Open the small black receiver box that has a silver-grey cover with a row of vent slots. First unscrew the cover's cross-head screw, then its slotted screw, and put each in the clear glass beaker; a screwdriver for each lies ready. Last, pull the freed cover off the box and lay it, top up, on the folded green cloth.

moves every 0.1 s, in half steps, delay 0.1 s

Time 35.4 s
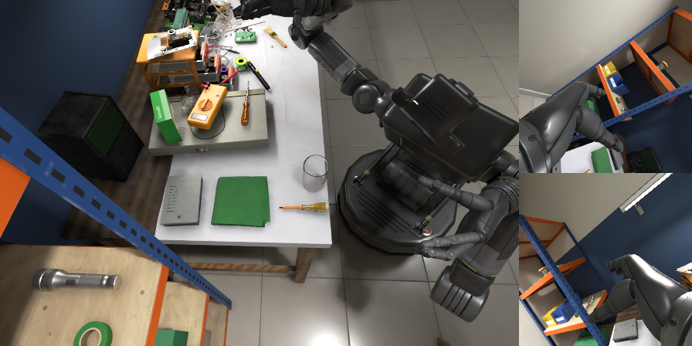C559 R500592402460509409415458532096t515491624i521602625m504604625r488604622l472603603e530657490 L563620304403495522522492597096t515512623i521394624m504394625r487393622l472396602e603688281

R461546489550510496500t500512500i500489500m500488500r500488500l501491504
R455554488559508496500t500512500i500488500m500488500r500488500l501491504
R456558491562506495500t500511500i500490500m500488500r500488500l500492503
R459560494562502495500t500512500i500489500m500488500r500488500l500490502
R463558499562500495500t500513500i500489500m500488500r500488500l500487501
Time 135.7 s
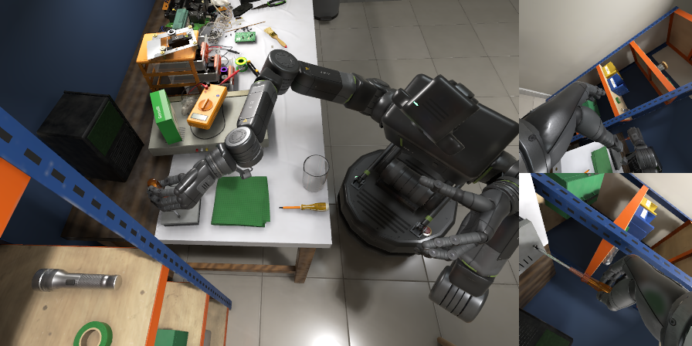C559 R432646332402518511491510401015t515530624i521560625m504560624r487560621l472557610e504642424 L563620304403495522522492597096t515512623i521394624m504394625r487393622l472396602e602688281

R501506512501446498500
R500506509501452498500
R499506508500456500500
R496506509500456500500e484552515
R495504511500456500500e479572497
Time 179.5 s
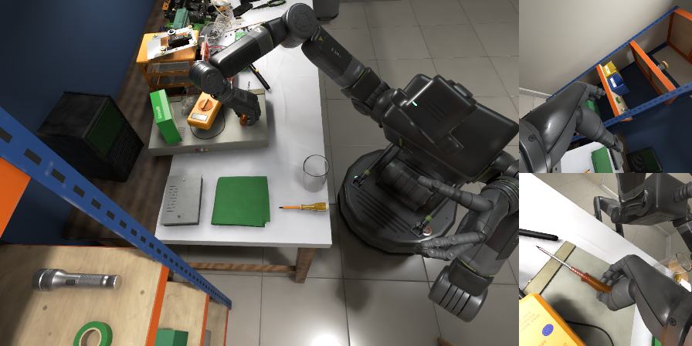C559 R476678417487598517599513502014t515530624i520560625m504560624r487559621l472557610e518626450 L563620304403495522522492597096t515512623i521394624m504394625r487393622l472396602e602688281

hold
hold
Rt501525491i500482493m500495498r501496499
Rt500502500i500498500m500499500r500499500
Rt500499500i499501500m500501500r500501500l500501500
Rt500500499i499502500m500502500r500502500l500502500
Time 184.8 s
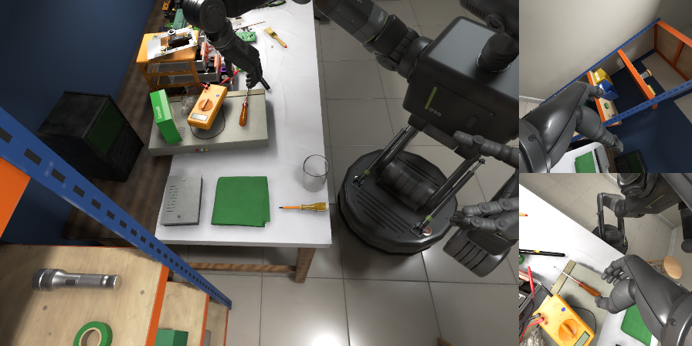C559 R477638418472595517596528502035t515522624i521572625m504572625r487572622l473574610e523595453 L564589305403494522522494597096t515512623i521394624m504394625r487393622l472396602e609668301

R502456496e503456484 L502458496e511468534
R501458498e503458484 L501460498503500499500e510470535
R501460498503500499500e504458482 L499460497e509468539
R501466498e504458482 L500468496e510474542
R502478496e503468484 L498480495e508486541
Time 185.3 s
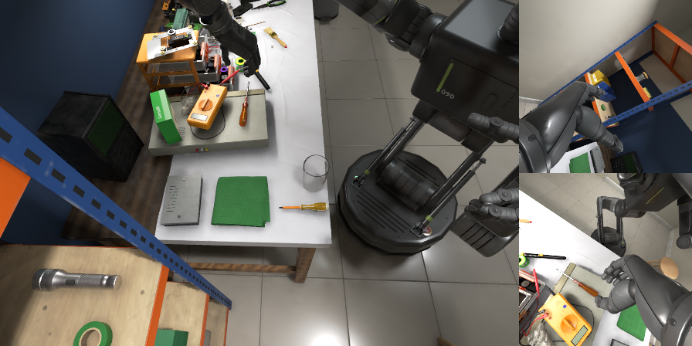C559 R476628417473595518596527502035t515522624i521572625m504572625r487572622l473574610e525584450 L564579305403494522522493597096t515512623i521394624m504394625r487393622l472396602e611659310

R502490496e501484489 L498492495501500498500e498496532
R501498498 L499498497
hold
hold
hold
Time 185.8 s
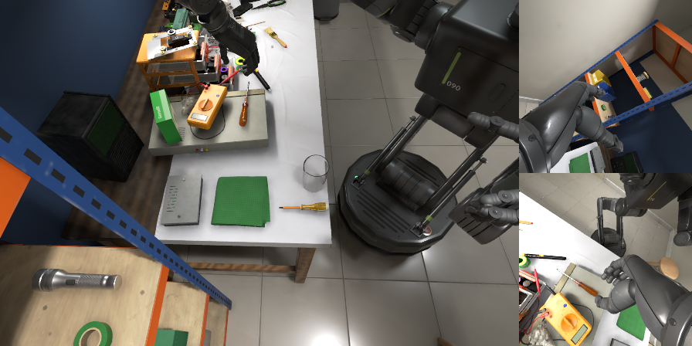C559 R476627417473595518596527502035t515522624i521572625m504572625r487572622l473574610e525580448 L562578304403495522522492597096t515512623i521394624m504394625r487393622l472396602e612658316

R506494501500500500500
Ri500501500
R503496499t500494501i499508502m500492496r500497499
Rt500483502i497520502m500481482r501483489l502489497
Rt500473500i495527499m501474464r502469469l505471483
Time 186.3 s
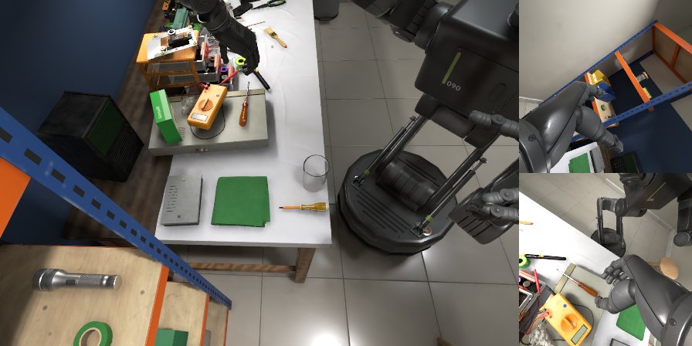C559 R476626417473595518596527502038t515518625i521577627m504566623r488570621l473573610e525580448 L563578304403495522522492597096t515512623i521394624m504394625r487393622l472396602e612657316

Rt500473497i495524496m502482457r502473453l506467465
Rr502487461l504480458
Rm501498489r501499478l501495472
Rm500500496l500500488 L504498500
Rr500501497
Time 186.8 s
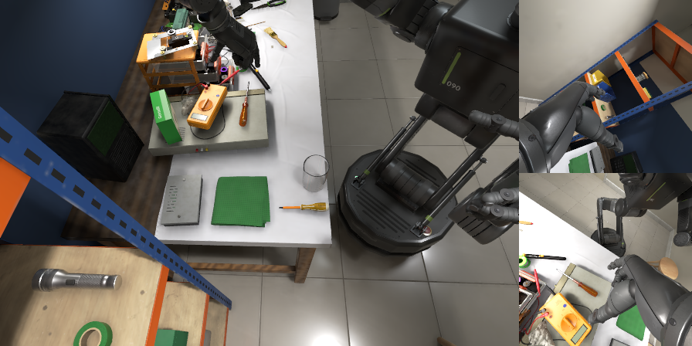C559 R476626417473595518596527502070t515489623i515605624m506543577r490540568l479539564e525580448 L563578304403495522522492597096t515512623i521394624m504394625r487393622l472396602e612657316

Rl500500498
hold
Rl500500498
Rl500500498
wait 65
R503496499489504506500t500508502i500492502
R501496498475510511500t500513502i500486502
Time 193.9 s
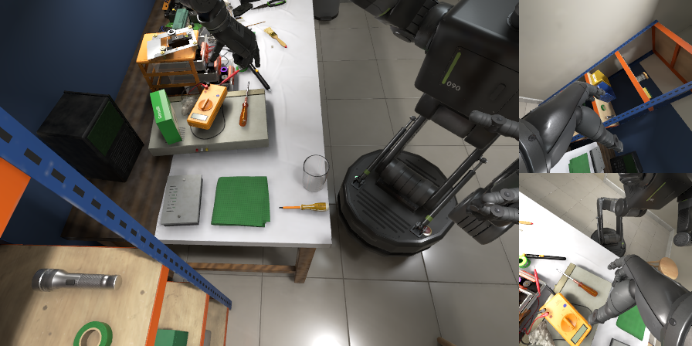C559 R476626417473595518596527502071t515488623i515605624m506544575r490540566l478539560e525580448 L563578304403495522522492597096t515512623i521394624m504394625r487393622l472396602e612657316

R501496498461516518500t500515500i500483496
R500498500453520521500t500512495i500488492
R508498506448522522500t500510489i500489485
R518498513446522522500t501511484i501489487
R526500516444522521500t501510487i502490491
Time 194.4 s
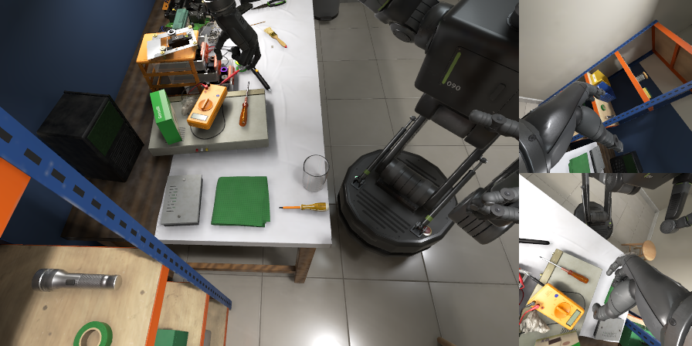C559 R475626416461592493590537479040t515508619i515583616m506544575r490540566l478539560e528582468 L563578304403495522522493597096t515512623i521394624m504394625r487393622l472396602e612657316

R525500513445522519500t501512492i502490497
R521502507444524516500t501510497i501490499
R517502501445526515500t501511499i500495500
R516504499443526514500t501506500i500498500
R519504498444524512500t500501499i501495498m500500499r500500499l501500499
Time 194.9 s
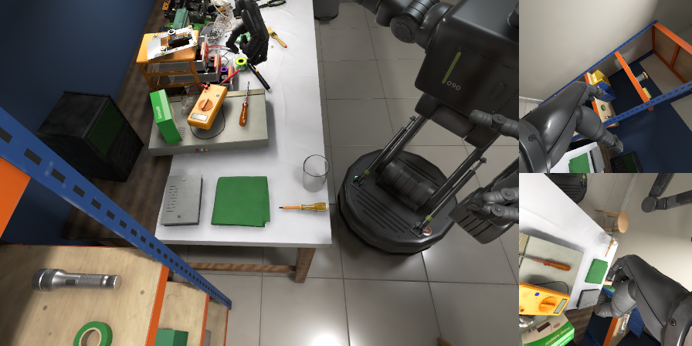C559 R479626417442573464576533445015t517525606i517567608m506544575r490540566l478539560e536607496 L563578304403495522522492597096t515512623i521394624m504394625r487393622l472396602e612658316

R526506496443524509500t499496500i500498500m501500500l501500500
R530508492441526508500t500501500i500498500m501500500
R521512483443524505500t500502500i500499500m500500501
R503516473448522498500t501512496i502489495m499500498r500500498l500501498
R471522458457518489500t500501500i500500501m499500500r500500501l499500500
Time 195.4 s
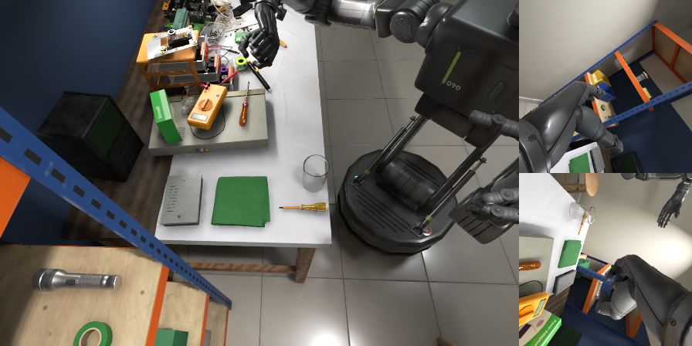C559 R483627414427546449560505420011t517528606i518564607m507543574r490540566l479539560e544648500 L563578304403495522522492597096t515512623i521394624m504394625r487393622l472396602e612658316

R442526443463516481500t500499501r500500501l500500501e492516483
R421530433466514478500m500500501l500500501
R415530431467514476500
R411530429465514475500i500501500
R415528431465516475500
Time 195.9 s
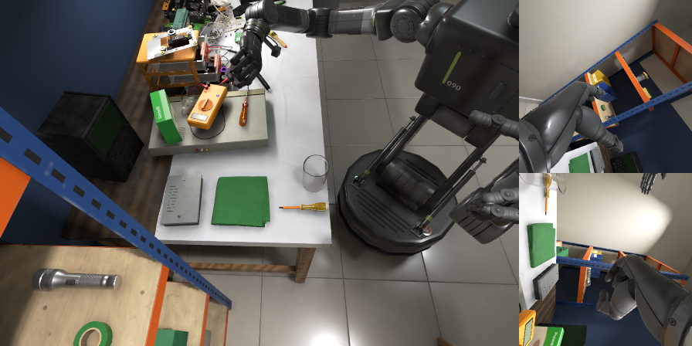C559 R469634401426539445546470416009t517529606i518564608m506543574r490540566l479539560e541655494 L563578304403495522522492597096t515512623i521394624m504394625r487393622l472396602e612658316

R429522435470516475500
R446512440477518474500
R467498448483522470500
R480490451486526467500
R490482454489526466500e472470479
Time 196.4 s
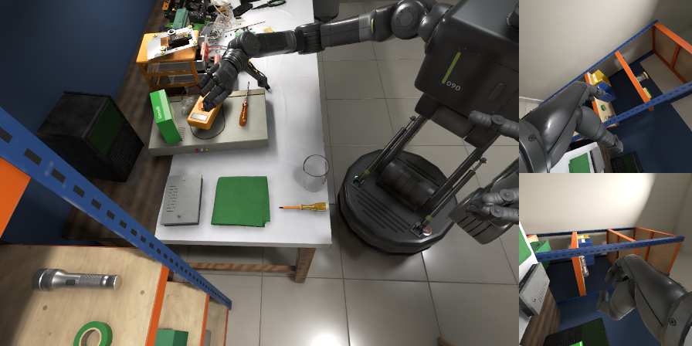C559 R453639385427543447523443421010t517529606i518565608m506543574r490540566l479539560e532657480 L563578304403495522522492597096t515512623i521394624m504394625r487393622l472396602e612657316

R498478457492526465500e477500454
R501476459493528466500e480522434
R503472460494530464500e480526418
R505468456494534460500
R507462451493536453500
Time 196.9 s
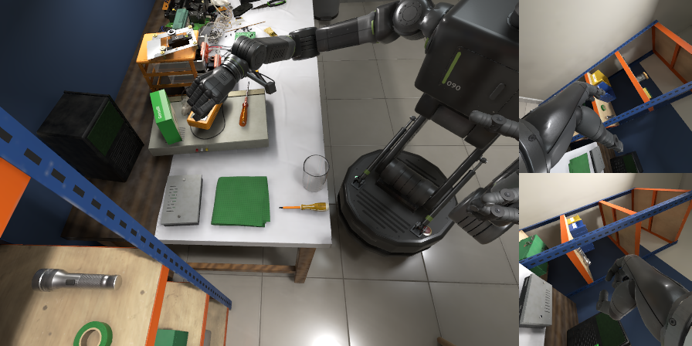C559 R451635374432561459488435425010t517529606i518565608m506543574r490540566l479539560e527657468 L563578304403495522522492597096t515512623i521394624m504394625r487393622l472396602e612657316

R507460446494538451500
R505462445494540451500
R505464445494540451500
R505466450494536455500
R507472461494528464500
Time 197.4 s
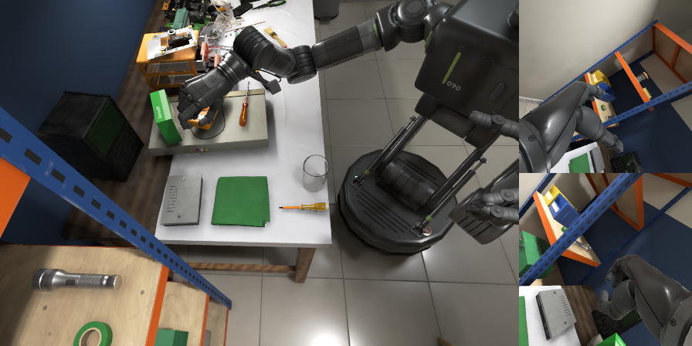C559 R453628362451583473441446440010t517529606i518565608m506543574r490540566l479539560e520653439 L563578304403495522522492597096t515512623i521394624m504394625r487393622l472396602e612657316

R507480475498520475500
R506488487
R504494495500504496500
hold
hold
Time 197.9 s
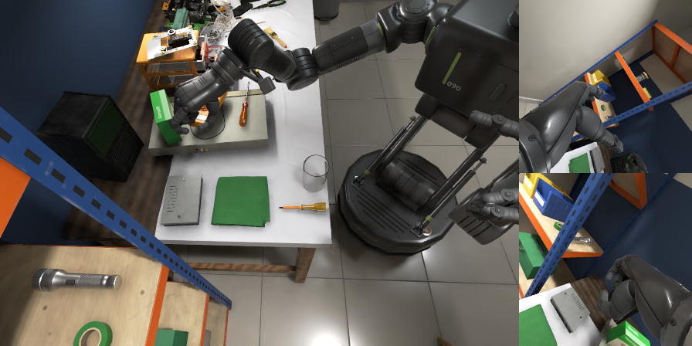C559 R454624356465591478423458452010t517529606i518565608m506543574r490540566l479539560e519645427 L563578304403495522522492597096t515512623i521394624m504394625r487393622l472396602e612657316

hold
R503496499e495490515
Re486474535
R502496501499500502500e481462551
Re483458552
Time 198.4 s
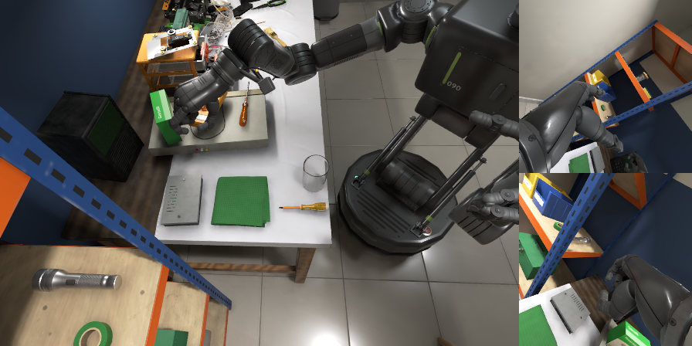C559 R454624356464591478423458452010t517529606i518565608m506543574r490540566l479539560e518643430 L563578304403495522522492597096t515512623i521394624m504394625r487393622l472396602e612657316

Re487454549
Re489450543
Re491450540
Re493450534
Re495450531
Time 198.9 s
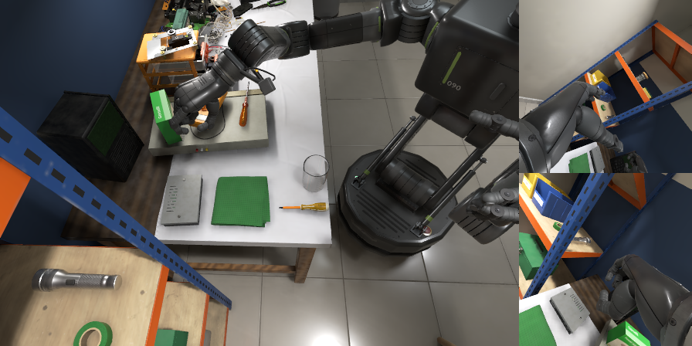C559 R454624356464591478423458452010t517529606i518565608m506543574r490540566l479539560e514631442 L563578304403495522522492597096t515512623i521394624m504394625r487393622l472396602e612657316

Re497452525
Re499450522
Re502448521
Re502448519
Re504450515
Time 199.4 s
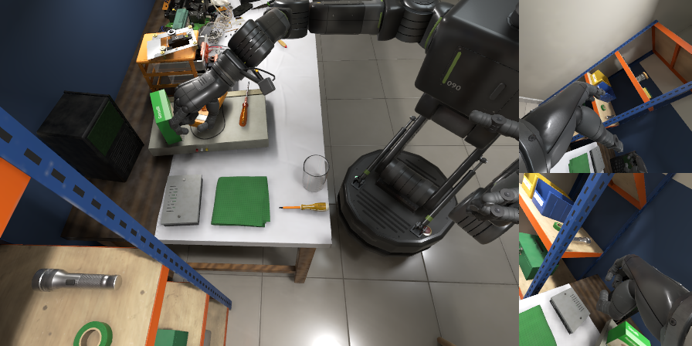C559 R454624356464591477423458452010t517529606i518565608m506543574r490540566l479539560e514619449 L563578304403495522522492597096t515512623i521394624m504394625r487393622l472396602e612657316

Re505454513
Re507452510
Re507454508
Re509450504
Re512448503 Le500502504
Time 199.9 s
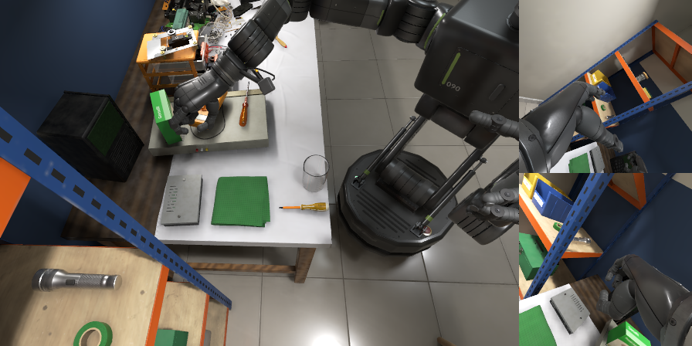C559 R454624356464591477423457452010t517529606i518565608m506543574r490540566l479539560e515607452 L563578304403495522522492597096t515512623i521394624m504394625r487393622l472396602e611657316

Re513448500
Re514450498
Re516448494
R502496501e514456493
hold
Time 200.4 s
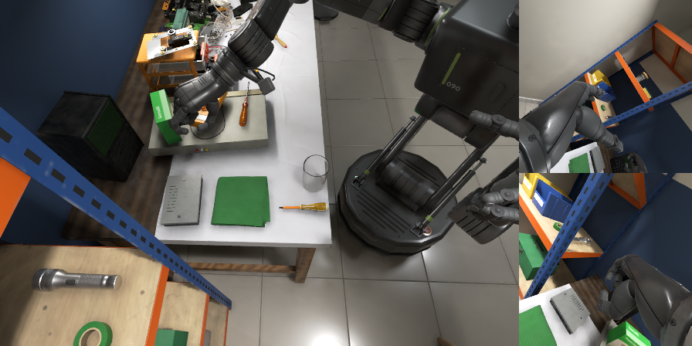C559 R454624356464591477423458452010t517529606i518565608m506543574r490540566l479539560e519594453 L563578304403495522522492597096t515512623i521394624m504394625r487393622l472396602e611657316

hold
hold
L503500499
R503508497e490528498 L503508499e495510506
R503522497501500498500e480562500 L502520496e483522512
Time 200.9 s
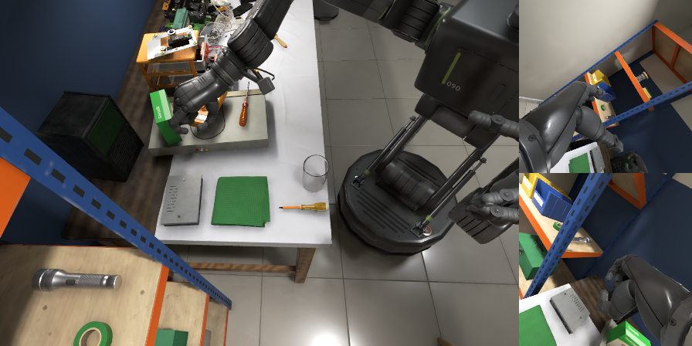C559 R454624356464591477423458452010t517529606i518565608m506543574r490540566l479539560e520592453 L563578304403495522522492597096t515512623i521394624m504394625r487393622l472396602e611657316

R500542500e474590499 L497536497e473536512
R498550499e471604500 L497548497503500499500e468546507
R499560497502500501500e472608498 L499558497e471554506
R501558498e475604497 L502558496e473556507
R503550499e477592496 L503552497e472552503
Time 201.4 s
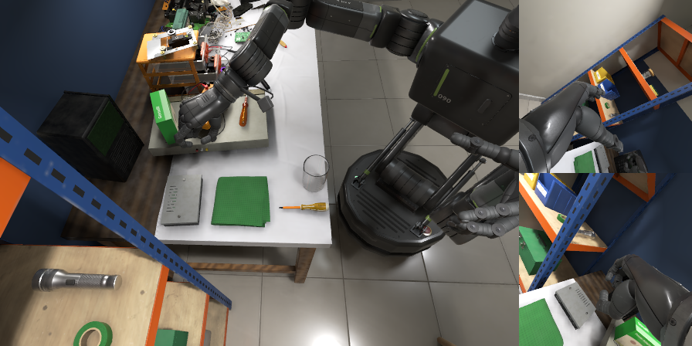C559 R453637355465591478423459451010t517529606i518565608m506543574r490540566l479539560e514612453 L562590303403496522522491597096t515512623i521394624m504394625r487393622l472396602e606667319

R503544499500500500500e480584495 L503544499e471544496
R503544499e481580494 L503542499500500500500e470540493
R503542499e481578494 L503542499e469538490
R503542499e482580492 L503544499e467538491
R503542499e480582491 L502544501e465538491
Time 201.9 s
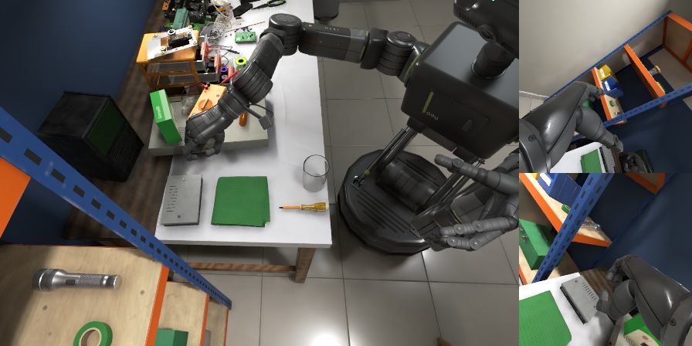C559 R453649355465591478423459451010t517529606i518565608m506543574r490540566l479539560e509633452 L561602302402496522522491597096t515512623i521394624m504394625r487393622l472396602e599678318

R502546501e480586491 L502546501e465540491
R504542502e479586488 L504544500e467538485
R504540502e480586486 L498554495503500499500e473548483
R504536502e479584484 L487570485504500495500e479562484
R504536502e480586482 L476594476506500492500e485586489
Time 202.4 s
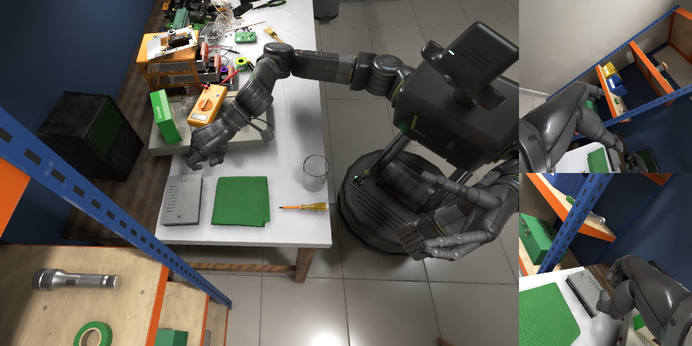C559 R453661355465591478423459451010t517529606i518565608m506543574r490540566l479539560e504654450 L561615302402496522522490597096t515512623i521394624m504394625r487393622l472396602e590688315

R504534500e479590479 L470606469509500491500e489598491
R505524502e477586474 L473594472508500493500e486586487
R507510503499500502500e480576471 L482566481506500496500e483562484
R498504504 L498500505500500500500e503506503
hold
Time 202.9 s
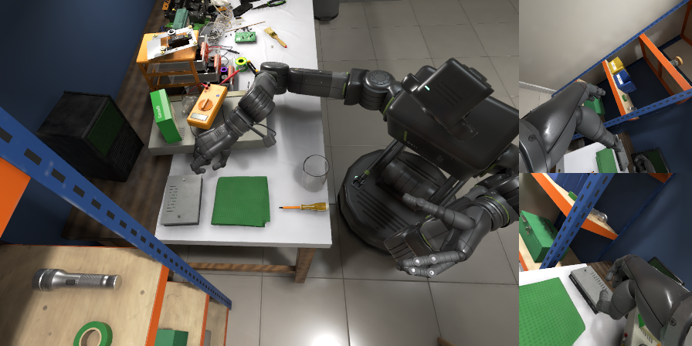C559 R453665356465591478423458452010t517529606i518565608m506543574r490540566l479539560e501669447 L557627299402499522522486597096t515512623i521394624m504394625r487393622l472396602e587700312

R500500500 L496526489
hold
R503498497 L503498499
hold
Re501486503
Re504470511
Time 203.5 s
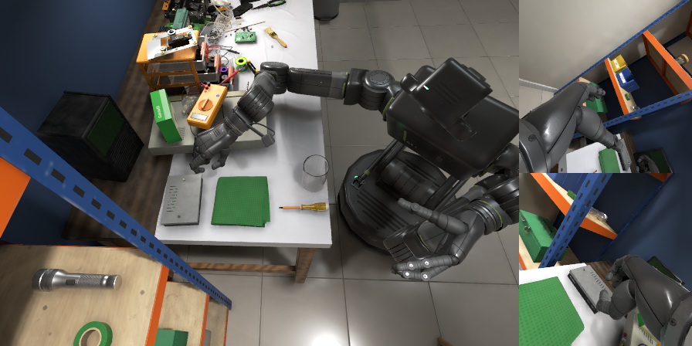C559 R453666356464591478423458452010t517529606i518565608m506543574r490540566l479539560e501669448 L556631297402500522521484596096t515512623i521394624m504394625r487393622l472396602e588703313

Re507460519
R504496502e508460517
Re508462512
Re508460510 L503500499
Re508464510
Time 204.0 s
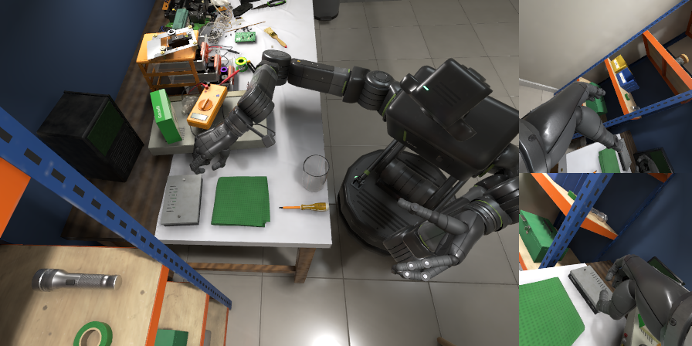C559 R453666356464591478423458452010t517529606i518565608m506543574r490540566l479539560e502661452 L556631297402500522521484596096t515512623i521394624m504394625r487393622l472396602e588703313

Re507464508
Re510462507 Le503506499
Re512458503
Re512460503
Re513460501
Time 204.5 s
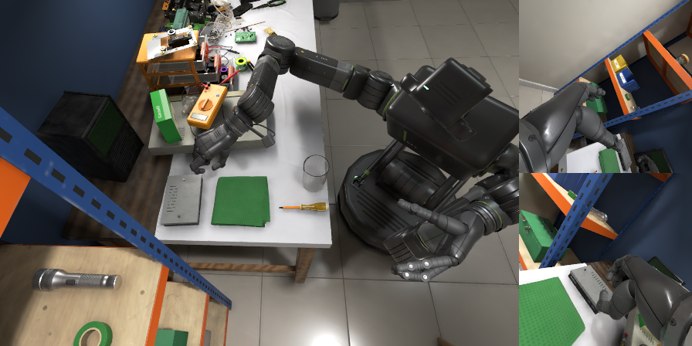C559 R453666356464591478423458452010t517529606i518565608m506543574r490540566l479539560e505651454 L556631297402500522521484596096t515512623i521394624m504394625r487393622l472396602e588703313

Re514458502
R502498501e512466499
Re506480496
hold
hold
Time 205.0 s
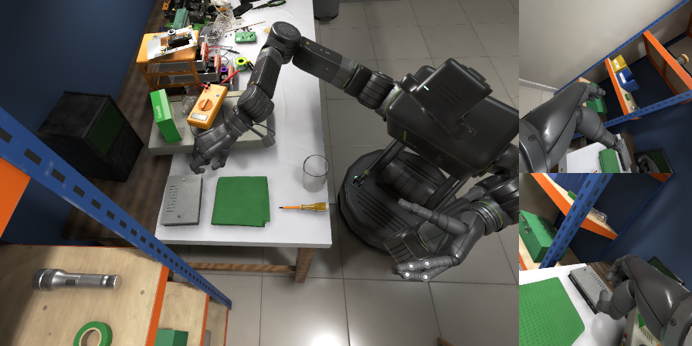C559 R453666356464591478423458452010t517529606i518565608m506543574r490540566l479539560e508642455 L556631297402500522521484596096t515512623i521394624m504394625r487393622l472396602e588703313

hold
R489504486503502493500
R470512469508504486500e480504443
R452522447514506480500e471512405
R439530435516506474500e473510380
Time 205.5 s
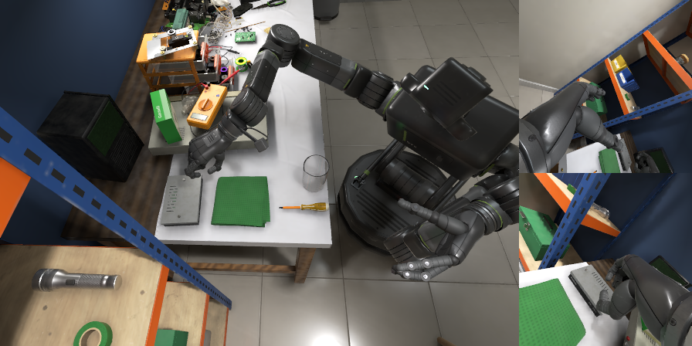C559 R449667352470594482420465452010t517529606i518565608m506543574r490540566l479539560e507642451 L556631297402500522521484596096t515512623i521394624m504394625r487393622l472396602e588703313

R434534433518506471500e483502363
R437530436515506472500e495502357
R448534446513506477500
R453542454511506481500
R461542465509504484500
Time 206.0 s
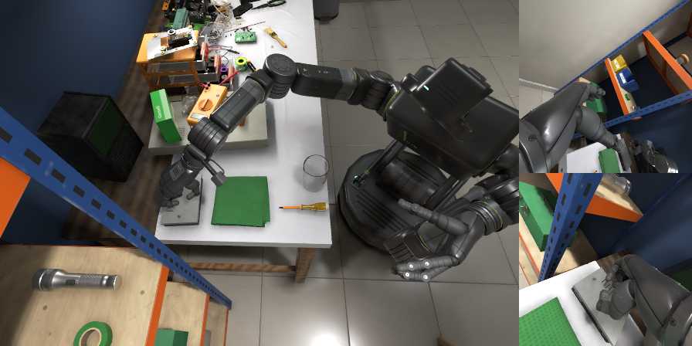C559 R435677338492600496412491453010t517529606i518565608m506543574r490540566l479539560e503643420 L556632297402500522521484596096t515512623i521394624m504394625r487393622l472396602e588703313

R472538474508504488500
R486530487505502494500
R497520497
R503508503
hold
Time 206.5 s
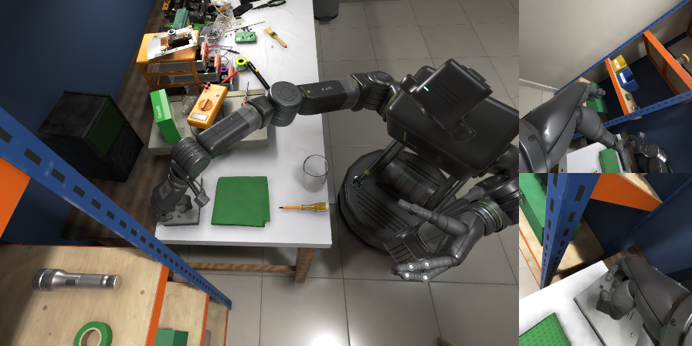C559 R430686333501600501411501454010t517529606i518565608m506543574r490540566l479539560e506650400 L556632297402500522521484596096t515512623i521394624m504394625r487393622l472396602e588703313

hold
hold
R504502500
R506506501
R506510501
R506510501
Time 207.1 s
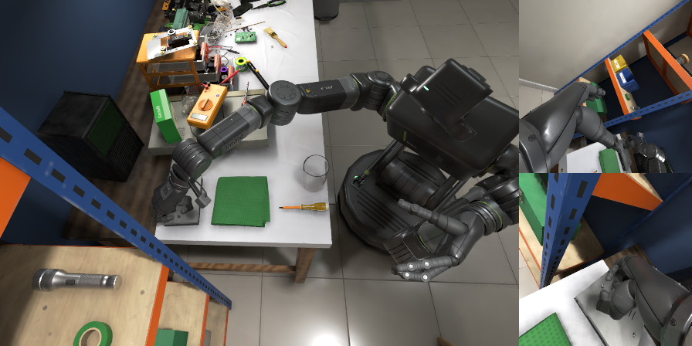C559 R430687333500600500411500454010t517529606i518565608m506543574r490540566l479539560e506650401 L556632297402500522521484596096t515512623i521394624m504394625r487393622l472396602e588703313

R504510500
R504508500
R504504502
hold
hold
Rt500505500i500495500
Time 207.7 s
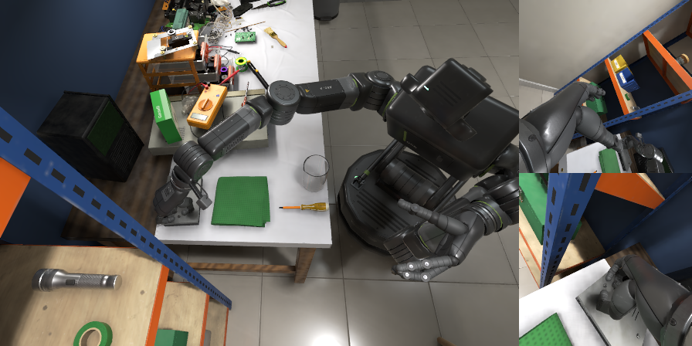C559 R430689333500600500411500454010t517529606i518565607m506543574r490540566l479539560e505651402 L556632297402500522521484596096t515512623i521394624m504394625r487393622l472396602e588703313

hold
hold
Ri500496501
Rt500497500i500496501
Ri500496501
